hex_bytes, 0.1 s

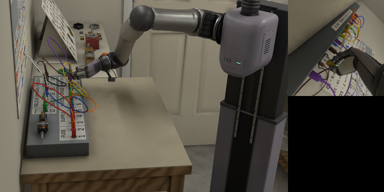R -242 730 1724, -96 24 12, -14 -7 -99, 8, tips 12 28 104, 20 47 106, 5 49 105, -9 36 47. Base. Camera 1700, 2 42 91, 100 -5 0

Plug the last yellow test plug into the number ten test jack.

80C80880E800800800FFF800800800800800800800800800800800800800800800
